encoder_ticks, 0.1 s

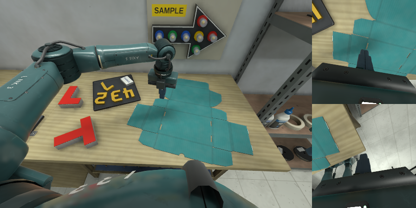R joints 27 66 -19 106 71 -104 23, 407 -413 108, 1 0 -100, 0 -100 0, 0. L joints 86 25 -91 81 -95 86 -124, 533 106 114, 5 0 -100, 0 -100 0, 0. Torso joints 379. Base. Head 15 46. Camera 107 21 508, 67 18 -72, 26 -97 0
2360,2798,1827,3250,2860,864,2309,0,3032,2334,1017,2973,962,3025,639,0,379,0,0,2048,2219,2571

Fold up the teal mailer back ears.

2477,2713,1708,3202,2808,860,2346,0,3006,2357,1007,2910,946,2990,558,0,379,0,0,2048,2217,2571
